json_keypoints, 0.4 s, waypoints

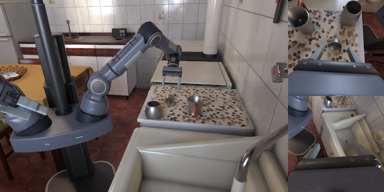R 460 -19 291, -15 71 -68, 71 56 42, 110. L 40 604 84, 47 -33 -82, -57 -82 1, 78. Camera 999 117 560, -85 28 -44, 33 94 -3
{"right": {"points": [478.8, -105.0, 372.5, 413.9, -55.4, 263.1, 506.8, 17.1, 318.1]}, "left": {"points": [-16.9, 643.9, 182.3, 11.9, 563.9, 84.5, 67.5, 644.8, 83.9]}}

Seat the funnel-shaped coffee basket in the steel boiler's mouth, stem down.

{"right": {"points": [478.9, -105.0, 372.3, 414.1, -55.3, 263.0, 506.9, 17.1, 318.1]}, "left": {"points": [8.7, 628.8, 125.2, 35.7, 548.6, 27.0, 93.4, 628.0, 27.1]}}
